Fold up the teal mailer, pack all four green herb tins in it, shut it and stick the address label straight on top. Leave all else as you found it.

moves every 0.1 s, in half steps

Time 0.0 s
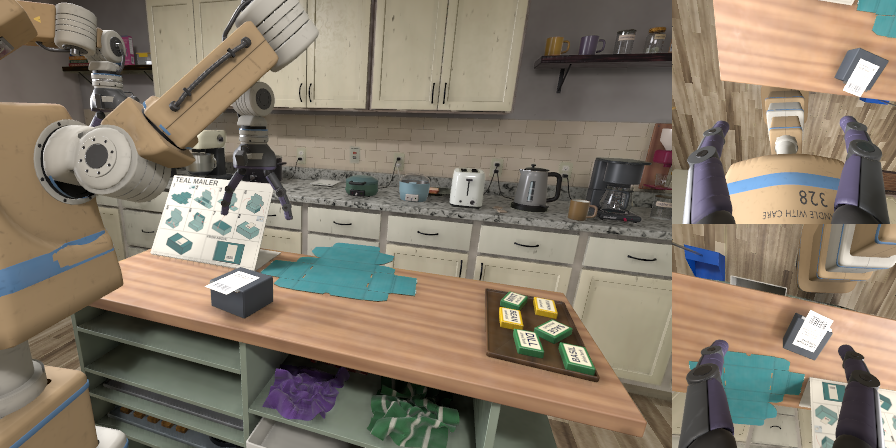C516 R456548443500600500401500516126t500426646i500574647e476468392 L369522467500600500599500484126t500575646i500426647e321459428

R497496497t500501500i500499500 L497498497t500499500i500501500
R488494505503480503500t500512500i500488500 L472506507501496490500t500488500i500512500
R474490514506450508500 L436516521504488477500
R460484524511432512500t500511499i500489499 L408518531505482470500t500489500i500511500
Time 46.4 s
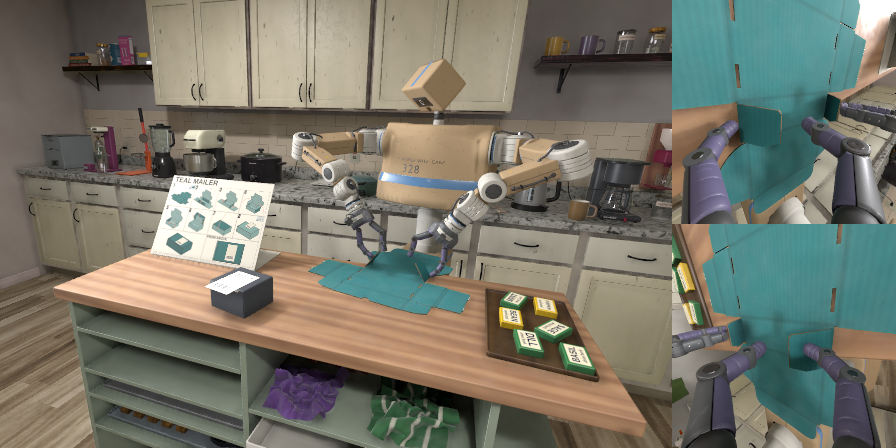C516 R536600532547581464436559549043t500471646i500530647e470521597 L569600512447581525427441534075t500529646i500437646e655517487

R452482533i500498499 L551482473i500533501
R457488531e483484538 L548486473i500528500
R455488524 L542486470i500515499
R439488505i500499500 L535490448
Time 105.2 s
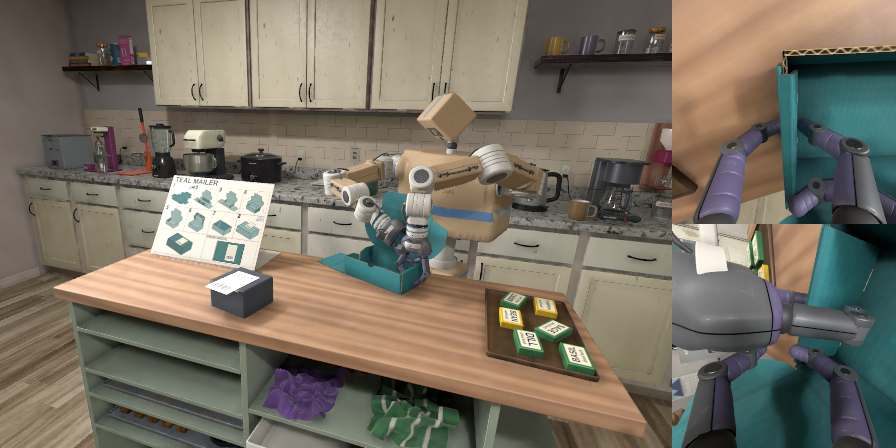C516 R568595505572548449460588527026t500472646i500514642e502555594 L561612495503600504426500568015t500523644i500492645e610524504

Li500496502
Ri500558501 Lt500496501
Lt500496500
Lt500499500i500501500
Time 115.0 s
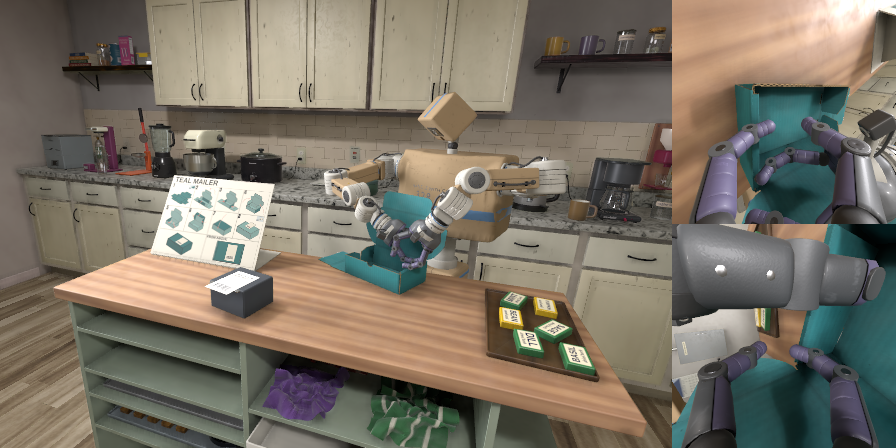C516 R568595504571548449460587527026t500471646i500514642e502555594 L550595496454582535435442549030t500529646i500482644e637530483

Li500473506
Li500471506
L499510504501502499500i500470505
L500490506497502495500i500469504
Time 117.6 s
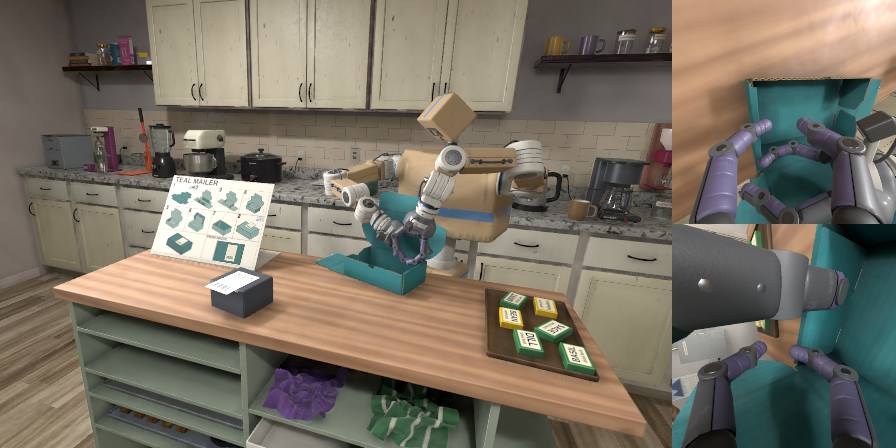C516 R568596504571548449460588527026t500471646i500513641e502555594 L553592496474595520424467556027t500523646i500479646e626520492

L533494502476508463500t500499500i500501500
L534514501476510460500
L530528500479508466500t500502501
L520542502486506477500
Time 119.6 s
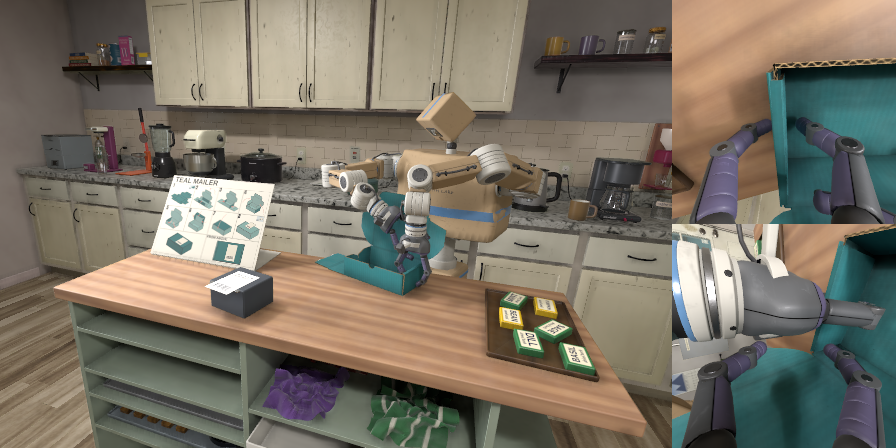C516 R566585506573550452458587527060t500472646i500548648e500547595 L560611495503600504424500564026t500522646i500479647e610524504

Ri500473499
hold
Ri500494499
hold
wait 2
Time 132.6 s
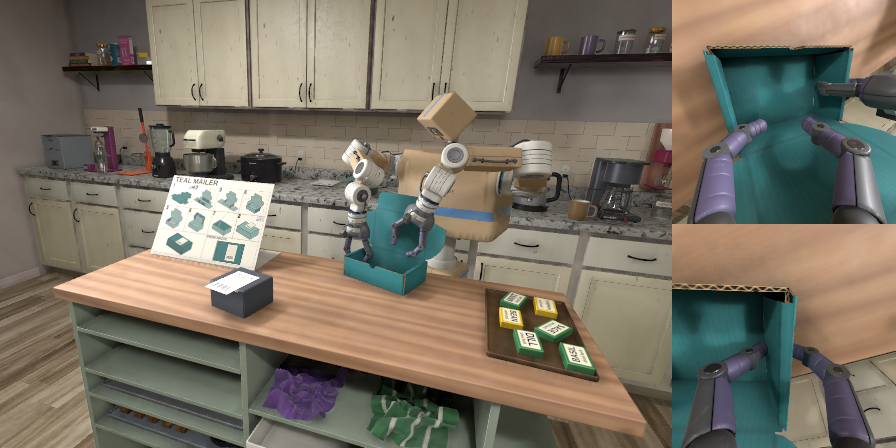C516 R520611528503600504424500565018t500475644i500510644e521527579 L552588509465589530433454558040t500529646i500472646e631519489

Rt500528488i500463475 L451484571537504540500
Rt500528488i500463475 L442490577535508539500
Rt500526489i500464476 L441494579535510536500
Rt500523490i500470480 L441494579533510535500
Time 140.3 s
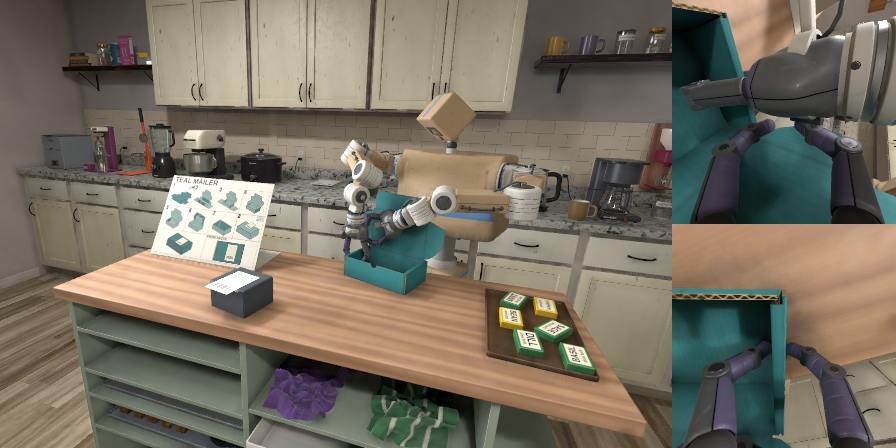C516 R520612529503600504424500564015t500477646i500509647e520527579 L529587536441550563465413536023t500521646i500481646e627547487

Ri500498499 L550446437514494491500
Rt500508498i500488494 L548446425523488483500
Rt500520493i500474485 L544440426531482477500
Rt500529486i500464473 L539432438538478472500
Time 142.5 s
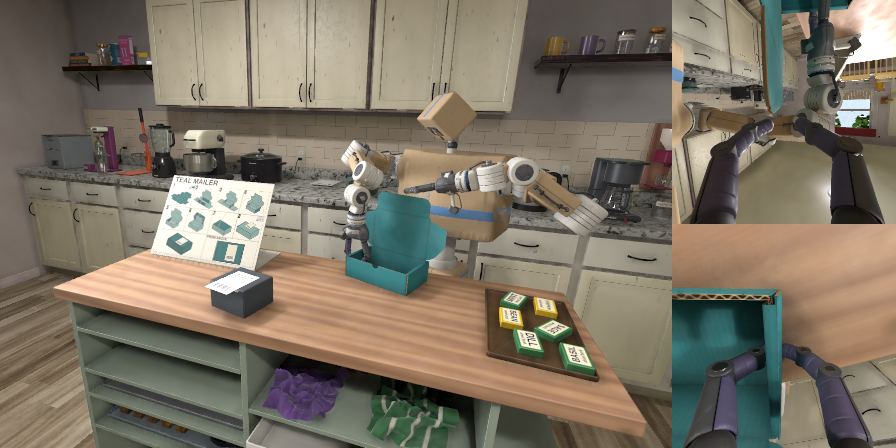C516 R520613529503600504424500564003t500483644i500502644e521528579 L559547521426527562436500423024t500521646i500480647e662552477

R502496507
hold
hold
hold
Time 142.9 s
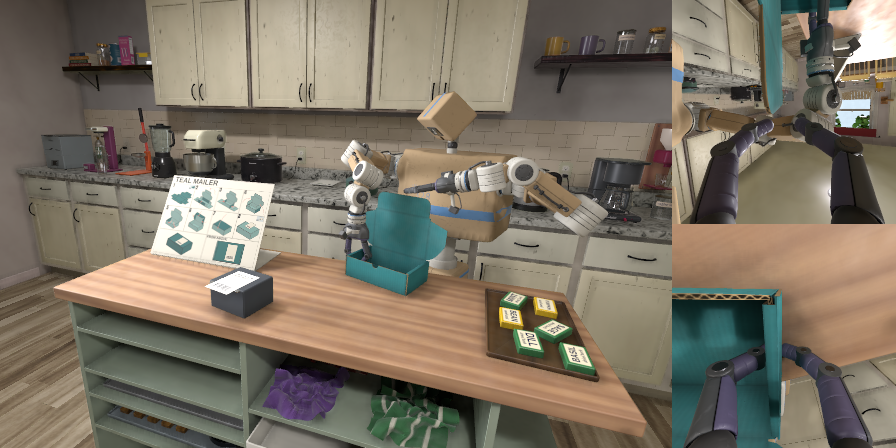C516 R520612529503600504424500564003t500483644i500502644e520527579 L559547521426527562436500423024t500521646i500480647e662552477

L499532507500498500500t500495500i500505500
L499562510500496500500
L501544508500496500500t500495500i500505500
Lt500495500i500505500
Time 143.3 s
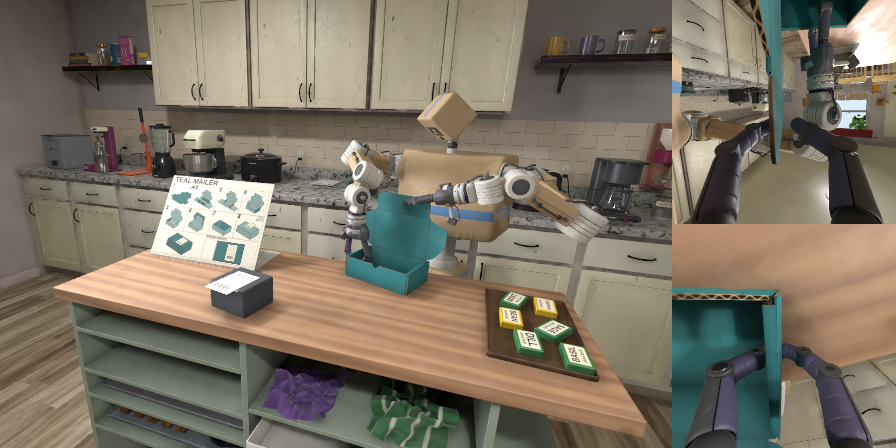C516 R520612529503600504424500564003t500483644i500502644e520527579 L559556521425527560437500422014t500516646i500485647e664558478

Lt500495500i500505500
Lt500495500i500505500
Lt500495500i500506500
L500498503t500495500i500506500
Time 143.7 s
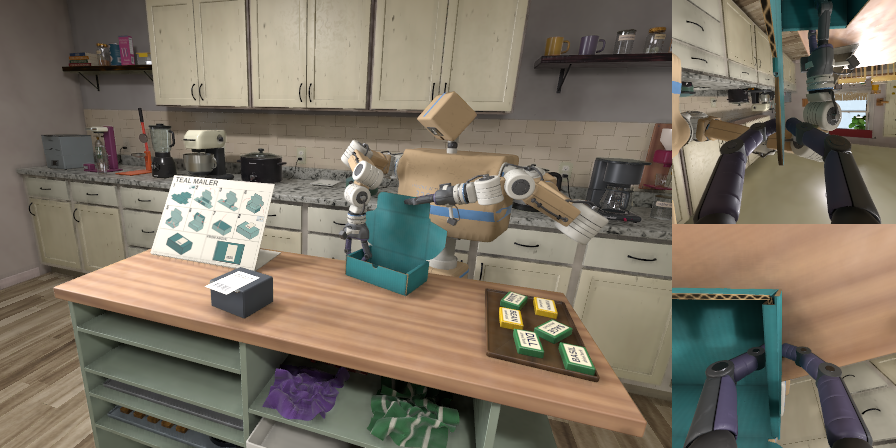C516 R520612529503600504424500564003t500483644i500502644e520527579 L559556522425527560437500422003t500509646i500490647e664558478

Lt500495500i500506500
L500498503501500499500t500495497i500508496
L502498507511500491500t500484491i500525485
L503498508522500482500t500474483i500538472
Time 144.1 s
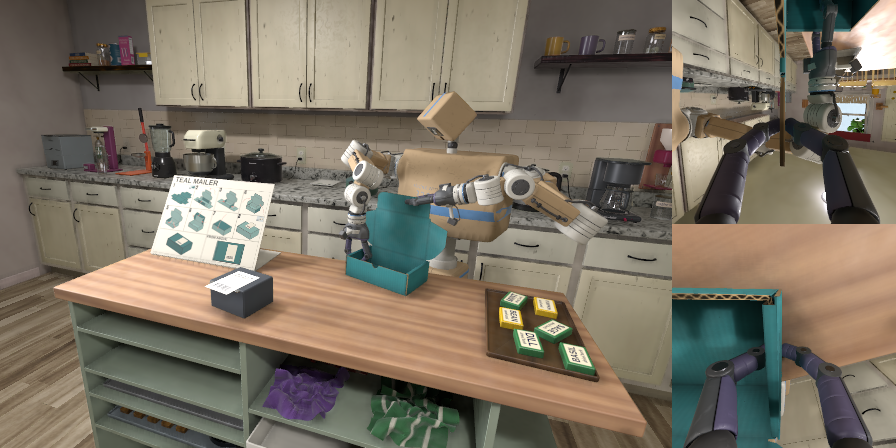C516 R520612529503600504424500564003t500483644i500502644e520527579 L560556522427527563438511423000t500507645i500493646e663558478

L505498510527500478500t500471481i500540469
L505498510527500478500
L505498507526500480500
L503500505527500478500
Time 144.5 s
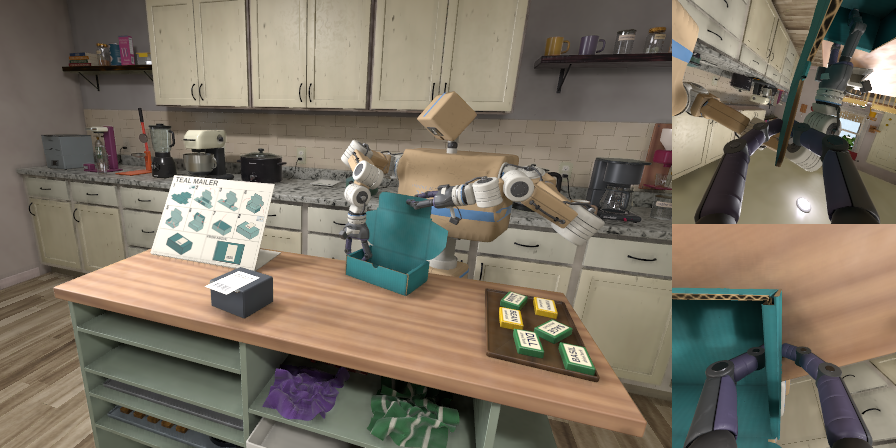C516 R520612529503600504424500564003t500483644i500502644e520527579 L560556523431526567441533426000t500506645i500493646e662559479

L503506505527500478500
L502512504525500477500
Ri500465473 L502518504525500477500
L503524503527500476500
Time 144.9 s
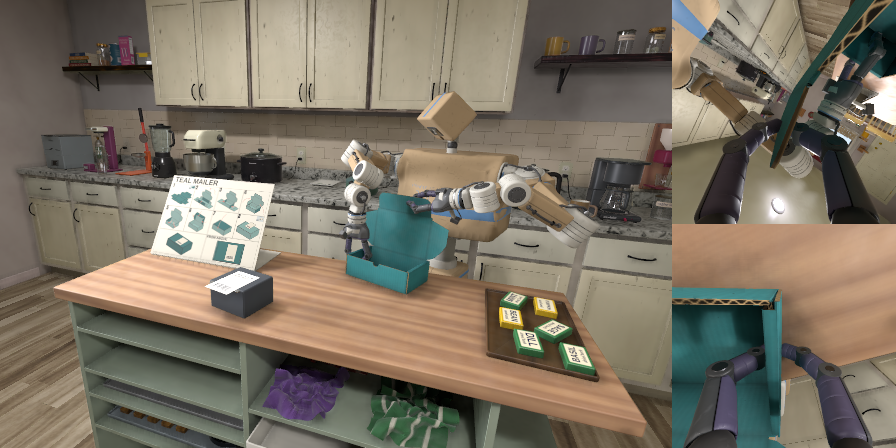C516 R520612529503600504424500564003t500483644i500502644e520527579 L560558524434522572447555435000t500504644i500491646e660561479

L504528501527500476500t500474483i500542469
L504528501523500477500
L516522515504500493500
L529516531482498511500
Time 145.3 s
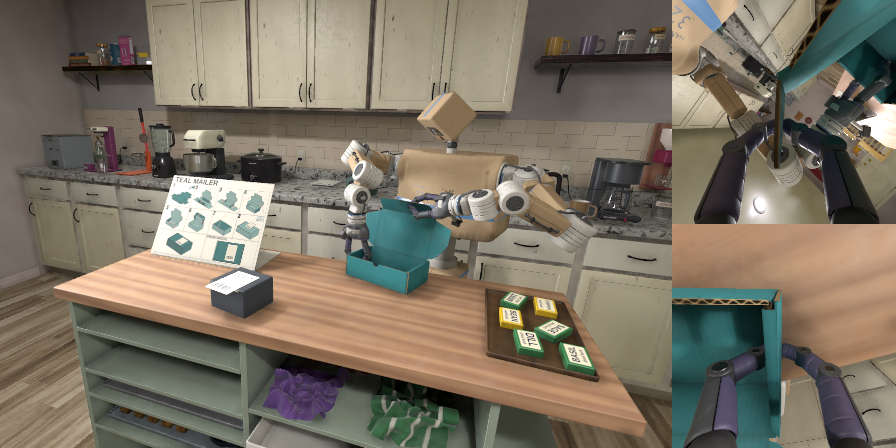C516 R520612529504600504423500564003t500483644i500502644e521527579 L562561526436520574452565441000t500504644i500491646e660564480

L532514536474498520500
L531516535472500520500
L530516532470500522500
L524512527470500522500
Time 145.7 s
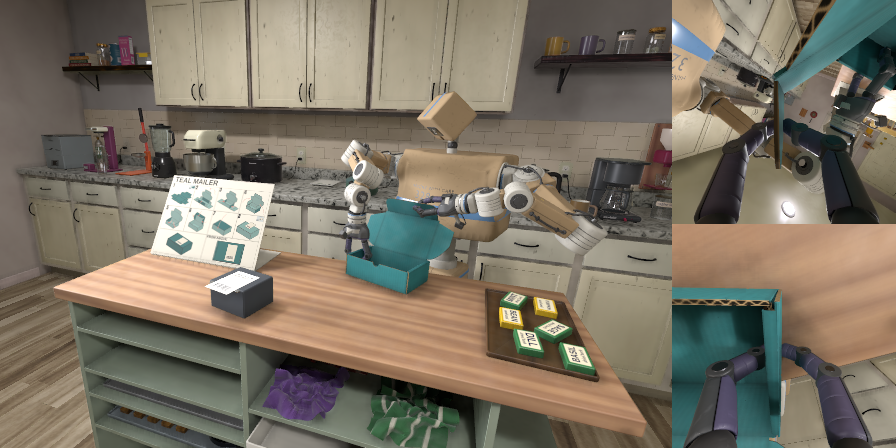C516 R520612529504600504424500564003t500483644i500502644e521527579 L568564534432524570443543430000t500504644i500491646e667566481

L507496504473500519500
L487478481477500517500
L475470468476500519500
L474472466474498517500
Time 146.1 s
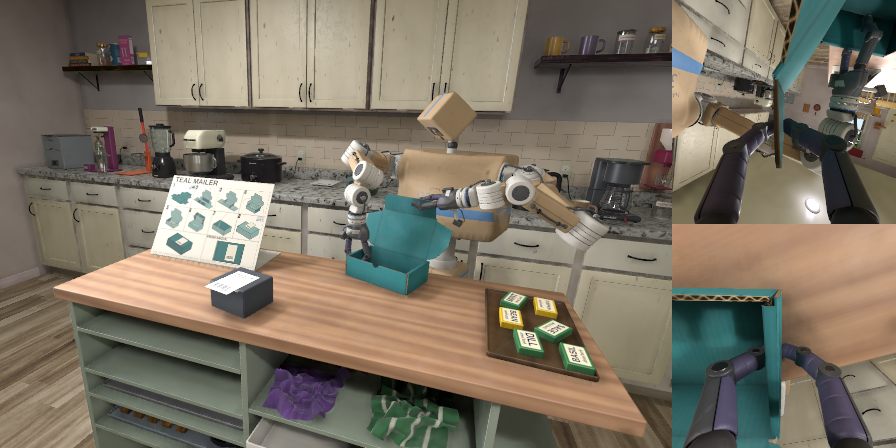C516 R520613529503600504424500564003t500483644i500502644e521527579 L565559529429526566438522424000t500504644i500492646e666563480

L484482478481498513500t500474482i500541469
hold
hold
hold
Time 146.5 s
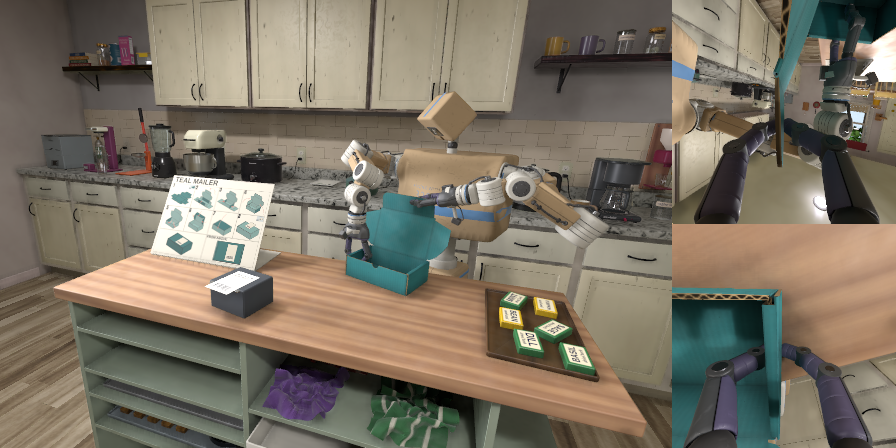C516 R520612529503600504424500564003t500483644i500502644e520527579 L564558527428527564438516423000t500505645i500492646e665561479

R502498507 L502496504
R517488517e492484509 L516488515500500500500
R532478531500502500500e484472518 L533478526
R546480541e480474522 L546480538500502500500e533490499
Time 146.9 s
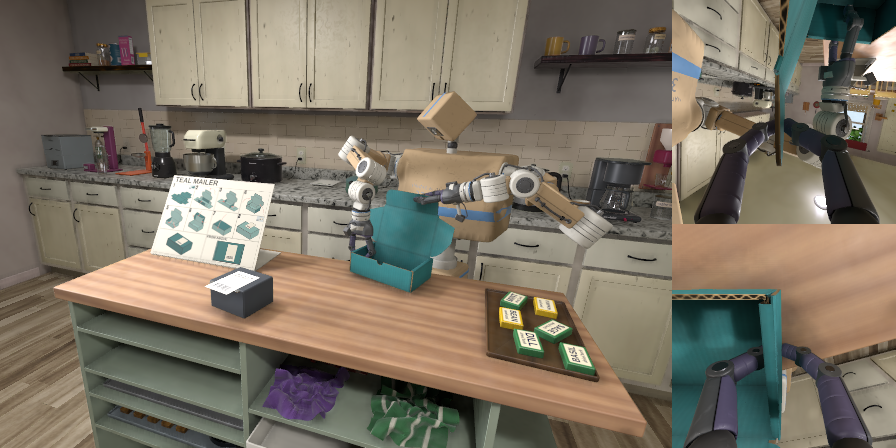C516 R525610533503600504424500565003t500483644i500502644e518524582 L569555531428527564438516423000t500505645i500492646e668560479

R554488548500502500500e481478521 L554488545
R555494549e487480518 L554492545500504500500
R551494545501502499500e489490512 L549494541
R532496531e493494507 L533496526
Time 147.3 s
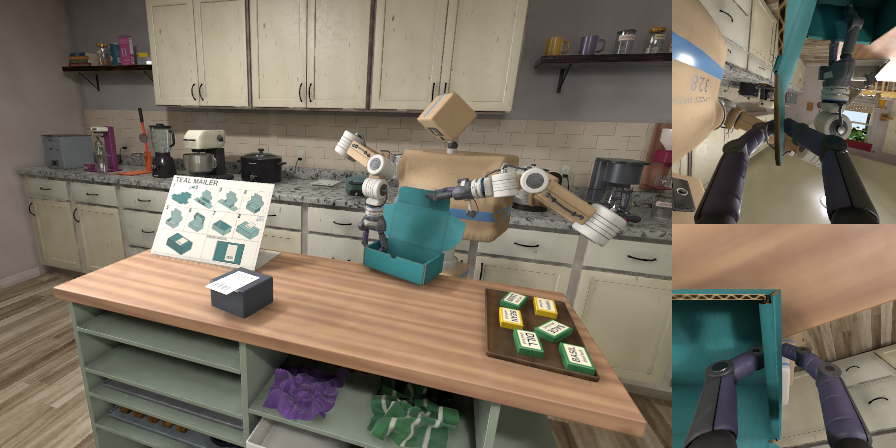C516 R536609542503600504425500566003t500483644i500502644e514519586 L580554539429527565437516424000t500505645i500492646e677559480

R511498512
L499498504500502500500
hold
hold
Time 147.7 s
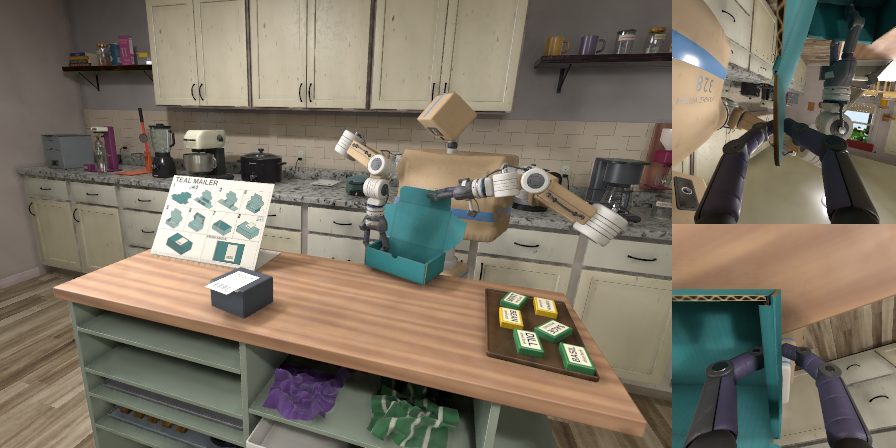C516 R536609542503600504425500566003t500483644i500502644e514519586 L580554539429527565436516425000t500505645i500492646e678559480

Lt500473481i500540470
B501500504
B504499516
B508498532
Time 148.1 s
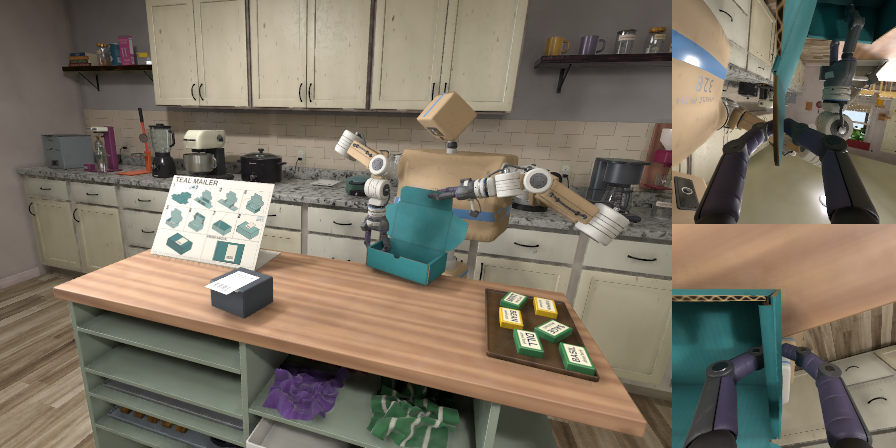C516 R538609539503600504423500563003t500483644i500502644e514519584 L581554538427527563439516423000t500505644i500492646e680559481

B511497547
B514496558
B516496565
L500496503 B516497567
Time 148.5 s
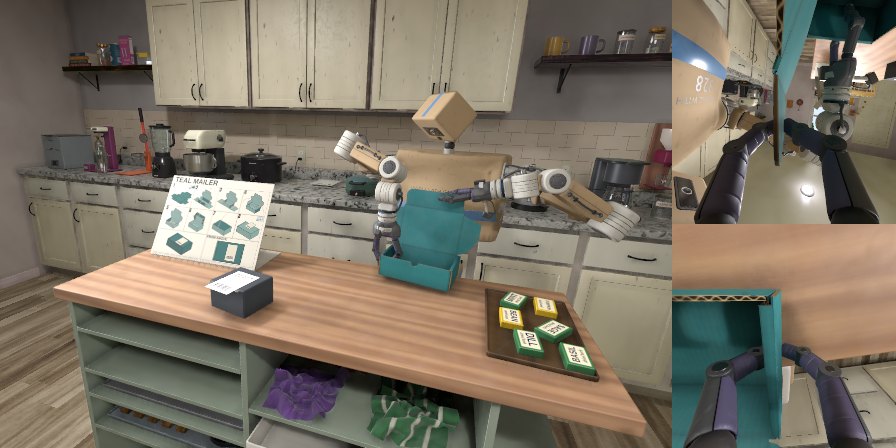C516 R545609522502600505413500548003t500483644i500502644e513519564 L588554529417527549454516413000t500505644i500492646e694559490

B515497564
Rt500528485i500465474 B513497556
R499498504499502499500 B510497543
B507498529
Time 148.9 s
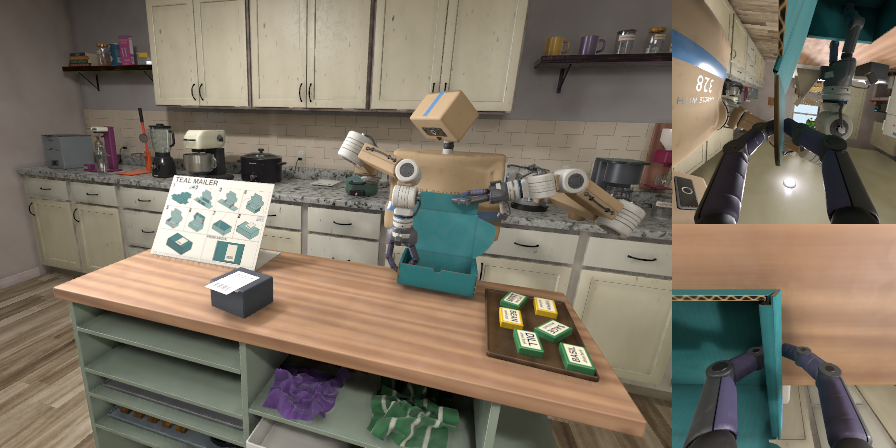C516 R553609509502600505406500535003t500483644i500502644e516519543 L595554522411527536468516407000t500505645i500492646e707559501

B503499513
hold
hold
hold
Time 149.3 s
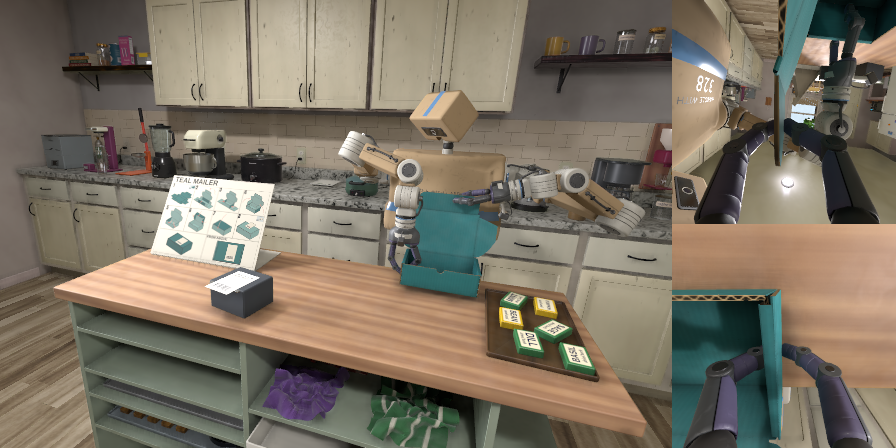C516 R554609508502600505406500534003t500483644i500502644e517519541 L596554522410527534469516406000t500505645i500492646e709559503

hold
R499506501 L496504502
R497512503 L496512502
R497514503 L497514503
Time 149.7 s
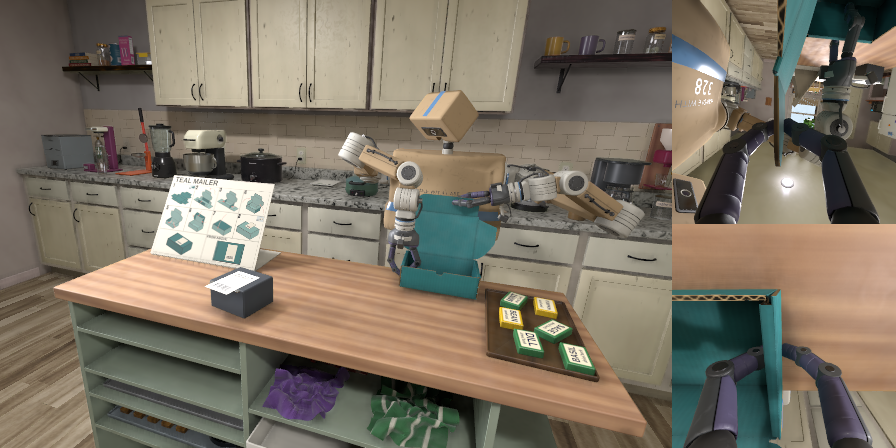C516 R554611508502600505406500534003t500483644i500502644e517520540 L595556521410527535469516406000t500505644i500492646e708560503

R497512503 L499512501i500540471
R499506501 L500506503
hold
L500500503
hold
Rt500522490i500472482 Lt500479486i500532480
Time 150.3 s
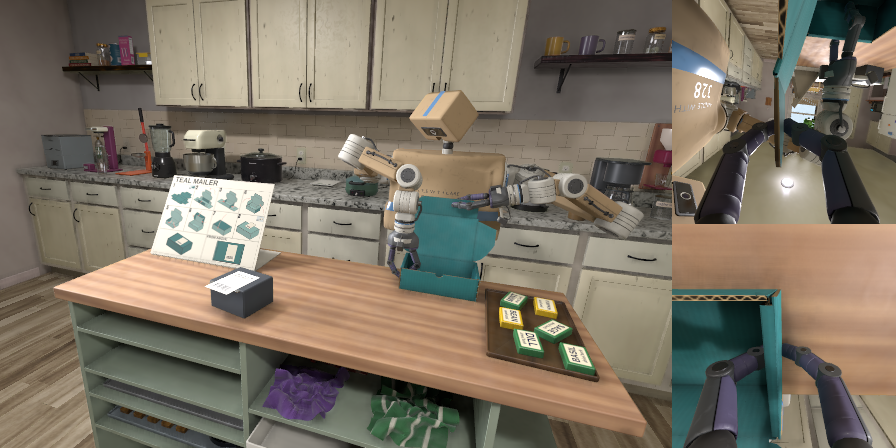C516 R554612508502600505406500534003t500483644i500502644e517521540 L595557521410527535469516406000t500505644i500492646e709561503

R499500504t500508497i500490495 L500500503t500492496i500512495
Rt500499500i500501500 Lt500501500i500499500
Rt500497500i500503500 Lt500503500i500497500
R499498501t500496500i500505500 Lt500504500i500496500
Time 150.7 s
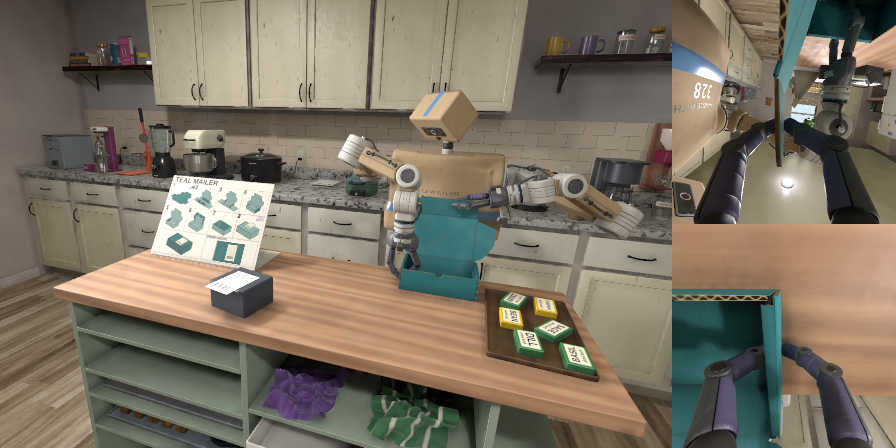C516 R554613508502600505406500534007t500480645i500504644e516521540 L595558521410527535469516406001t500507645i500490647e709561503

Rt500492500i500517501 Lt500518500i500484499
Rt500491501i500516502 Lt500529501i500473500
Rt500497501 Lt500526501
Rt500504501
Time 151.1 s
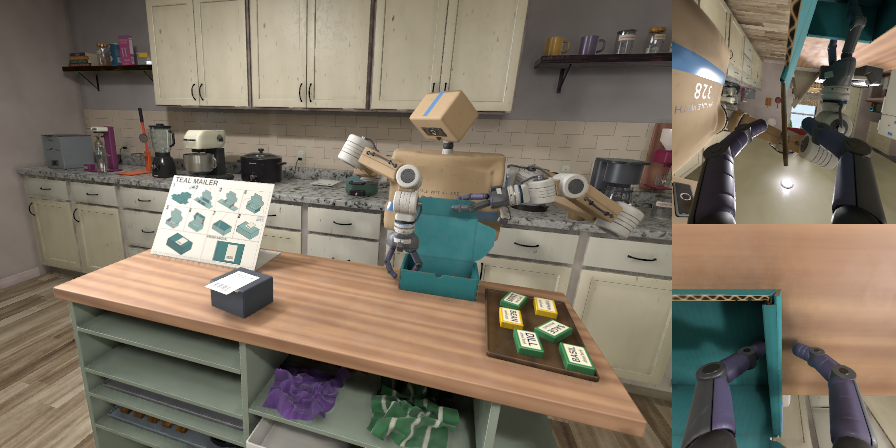C516 R554613508502600505406500534031t500472646i500519646e516521540 L595558521410527534469516406048t500533646i500468647e709561504

Rt500507501
Rt500505500
hold
hold
hold
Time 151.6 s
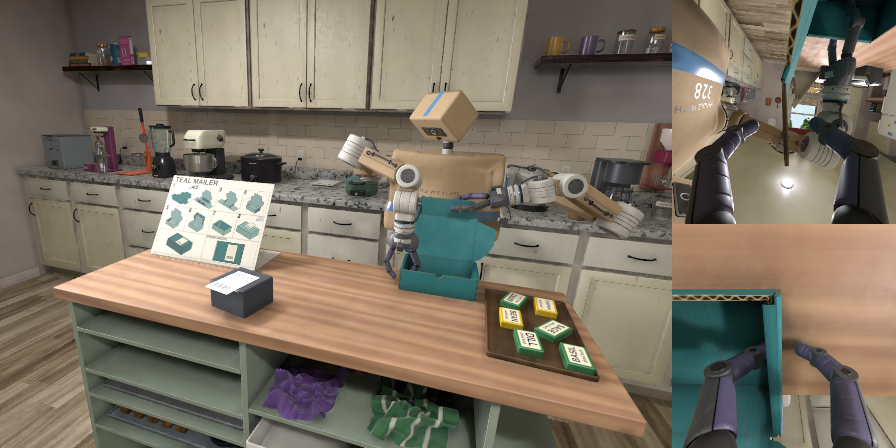C516 R554612508502600505406500534025t500479646i500520646e516521540 L595558521410527534469516406059t500538646i500462647e709561503

R499492504 L499492504
R499466504 L499462504
R499436501 L504436498497500497500
R499422501e511442521 L525442477481498486500
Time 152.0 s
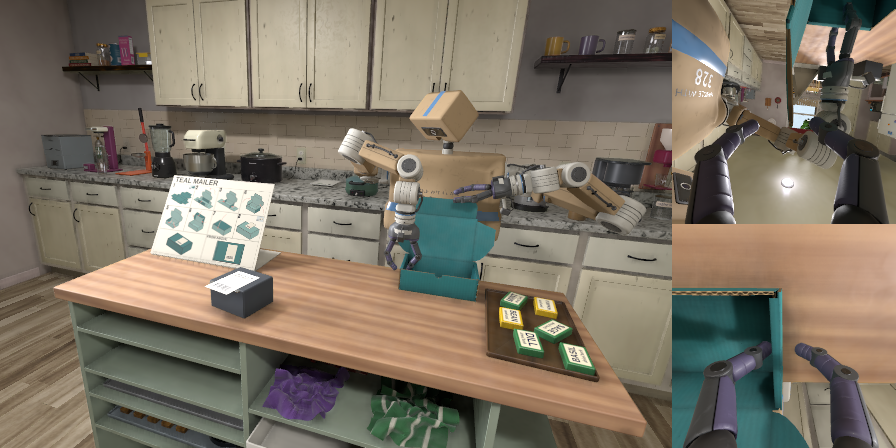C516 R554604508502600505406500534025t500479646i500520646e516517542 L596550520411530534469514406060t500538646i500462647e708557502

R495424506500504500500e509442524 L550462456467496474500
R472432513498528496500e469460532 L563470444460496467500
R447442517498554490500e433472542 L563478444460500464500
R433444521498566487500e424474553 L560486444461502463500e496410504
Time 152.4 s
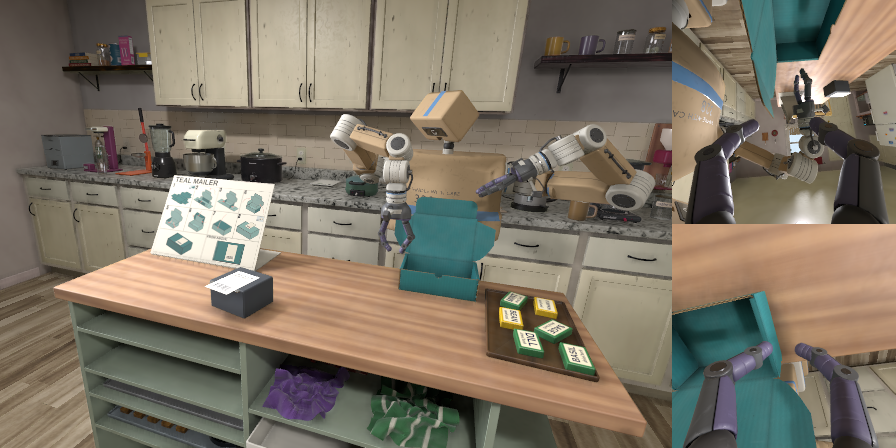C516 R546589510508600502419505558025t500479646i500520646e509507549 L610545508421558520471493404060t500538646i500462647e709538501

R436442524501568487500e428480557 L560496447462502461500e500408516
R446436527502568486500e439478561 L566512446461504460500e501412523
R457432531503568487500e449476564 L565524448462506458500e497422524
R468428536506568487500e459478562 L561534449463506457500e493428523
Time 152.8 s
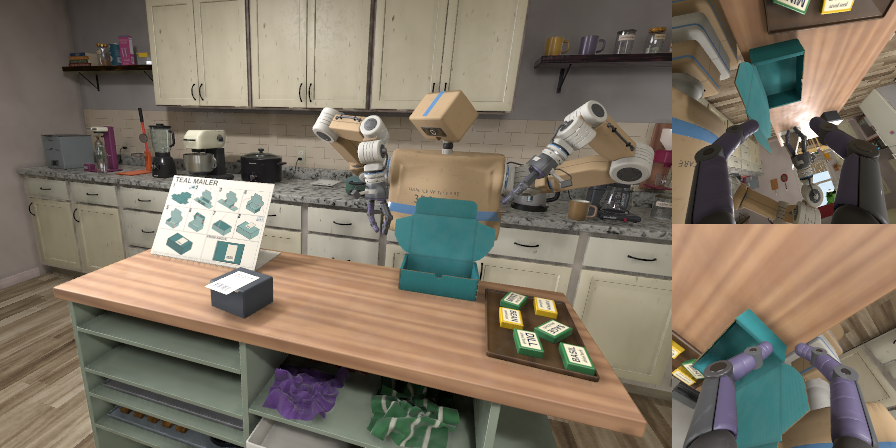C516 R536576516518598496459511591026t500479646i500521646e495501564 L625549495441581503464477410060t500538646i500462647e710521506

R477424538509566484500e467476564 L556542451465506455500e489432525
R485422538510566482500e473478561 L556544451467508455500e486434525
R490426539510564482500e478480558 L554540457470508458500e480444520
R493424539512564481500e484482558 L535524472481506473500e484468510
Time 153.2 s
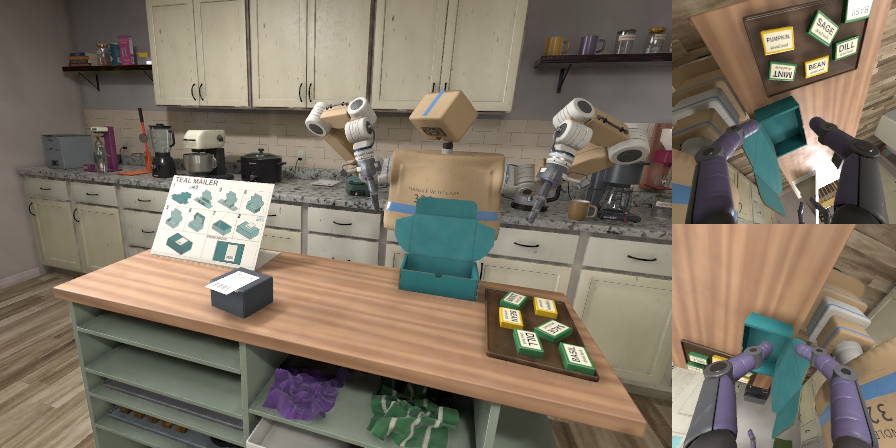C516 R533559524528596491509507599026t500479646i500521646e487497578 L637558485467593486451470418060t500538646i500462647e708507511

R495428539513560482500e486488549 L514508491
R497456524509536490500e493496526
R501484508504512496500
hold
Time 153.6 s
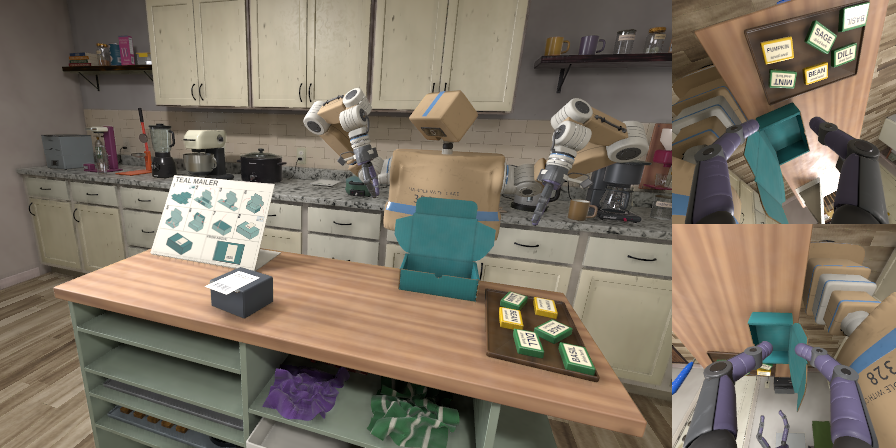C516 R532551528533594489532500595026t500479646i500521646e485495586 L637558484469594485450471419060t500538646i500462647e708506512

hold
hold
hold
R501498501
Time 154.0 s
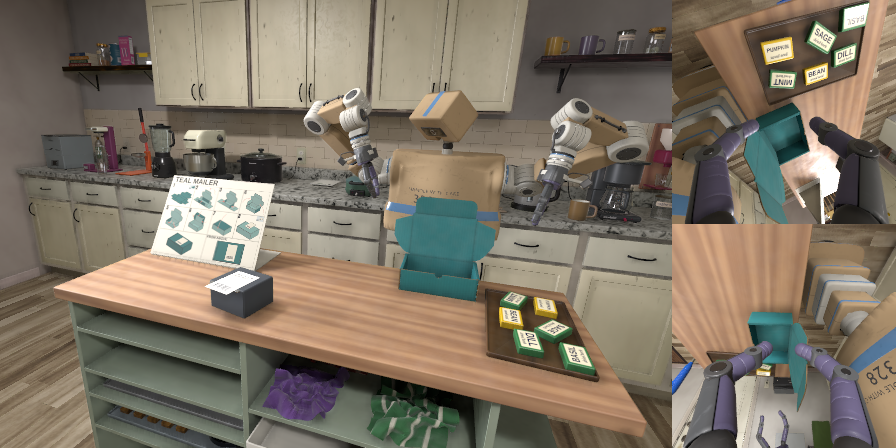C516 R532551528533594489531500595026t500479646i500521646e485495586 L637558484469594485450471419060t500538646i500462647e707506512

hold
R501498501
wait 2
R500500503 L500500503
R501510501e495524482 L500510503e497510497
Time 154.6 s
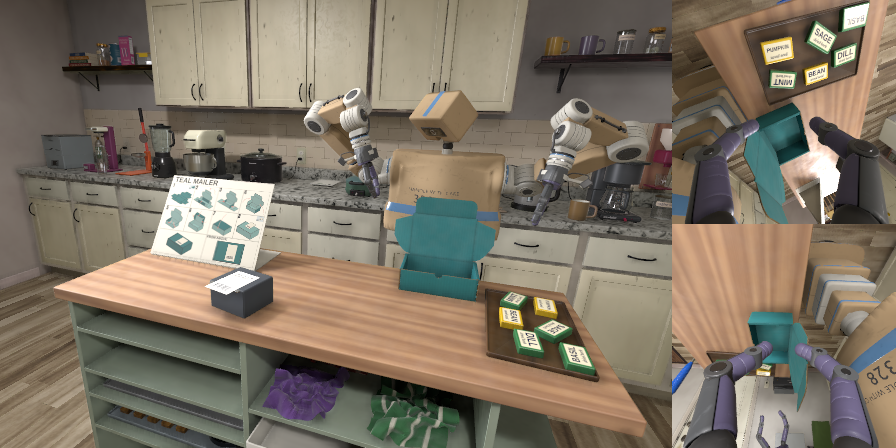C516 R532551527533594489531500595026t500479646i500521646e485495586 L637559484469594485450471419060t500538646i500462647e707506512

R501526501e488554468 L500526503e497526497
R499540501e488570465 L500538500e497540495
R499546501e490566475 L500546500e498544493
R502546504e493554486 L500546503e500544494
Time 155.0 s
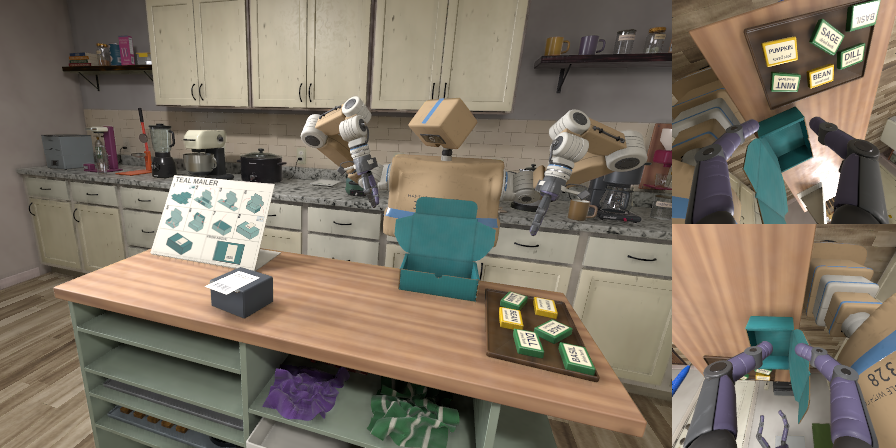C516 R532560527533594489531500595026t500479646i500521646e482509580 L637567484469594485450471419060t500538646i500462647e708514511

R502538504e500540494 L500538506e498540496
R502526504e505534497 L502526504e496534499
R502508504e507518498 L500508503e494518500
L500498503
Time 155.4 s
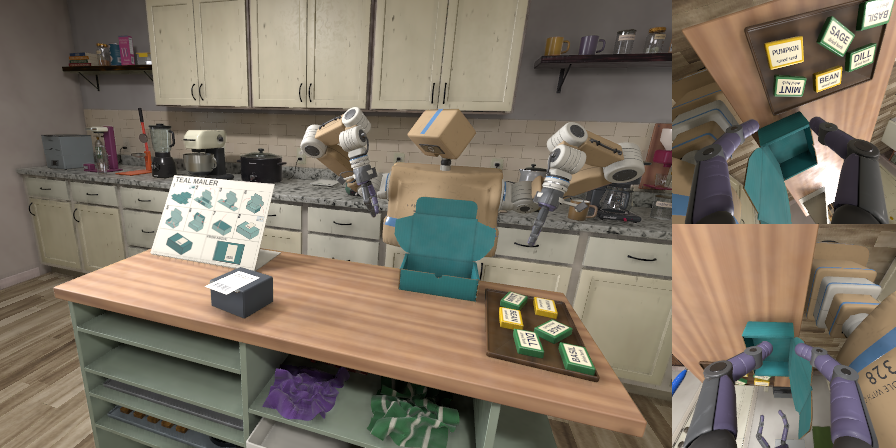C516 R533566527533594489531500595026t500479646i500521646e482516580 L637574484469594485450470419060t500538646i500462647e708521511

R500498503
hold
hold
L485528487506506490500t500506500i500494500e465488482
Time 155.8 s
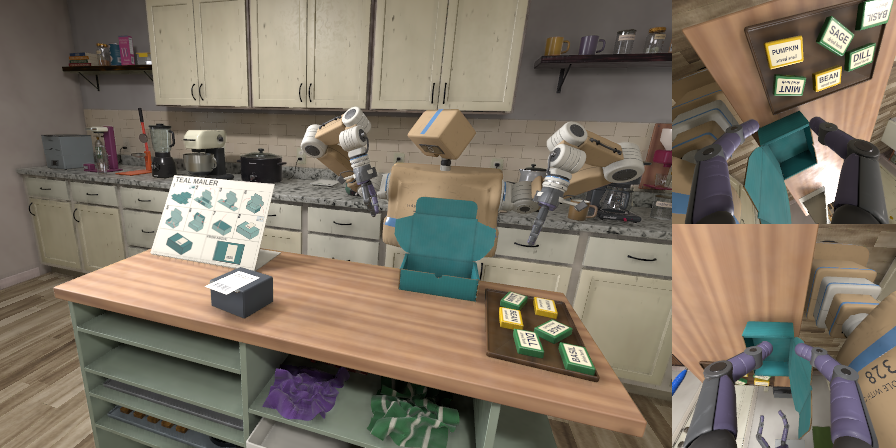C516 R533566527533594489531500595026t500479646i500521646e482516580 L637573484469594485450470419060t500538646i500462647e708521511

L468556469513514479500t500515500i500485500e427476471
L462564461514518478500e406474468
L464564463514516478500e399480469
L464564463514516478500e386486472
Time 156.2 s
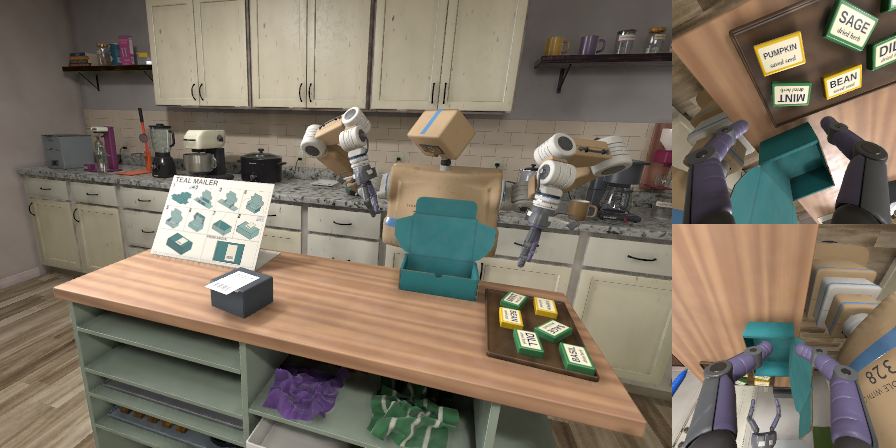C516 R532566527533594489531500595026t500479646i500521646e482516580 L630587477484599499437489423087t500552646i500449647e689516505

L467560465513516479500e384500475
L480538477506510487500
hold
hold
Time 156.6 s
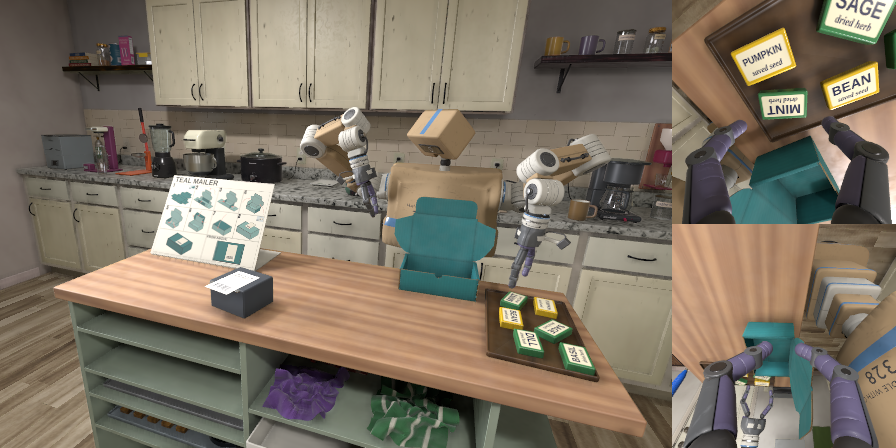C516 R532566527533594489531500595026t500479646i500521646e482516580 L626596471494600506431500427089t500553646i500448647e674516502

hold
hold
hold
L501498501
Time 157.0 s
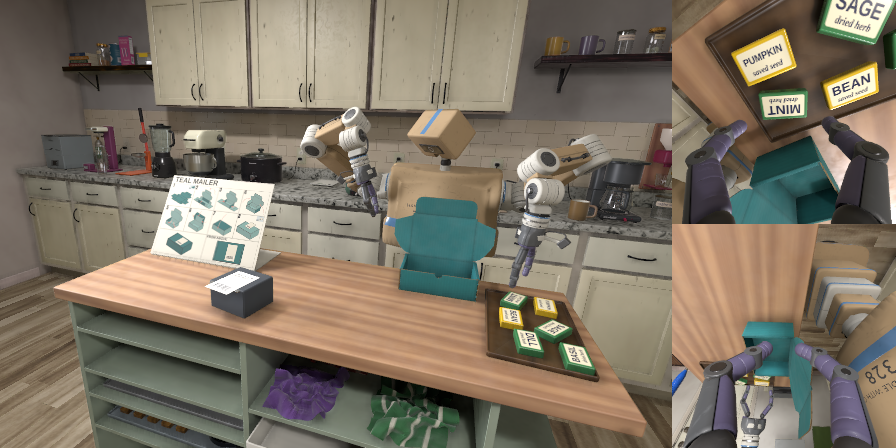C516 R532566527533594489531500595026t500479646i500521646e482516580 L626596472494600505431500427089t500553646i500448647e674516502

L503498500
hold
hold
hold
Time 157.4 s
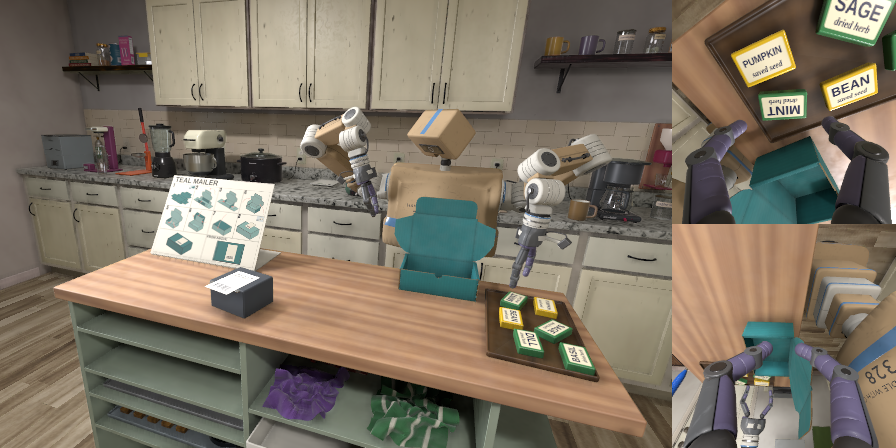C516 R532566527533594489531500595026t500479646i500521646e482516580 L626596471494600505431500427089t500553646i500448647e674516501

L500524503
L500550503500498500500
L499558501500496500500
L500554503500496500500
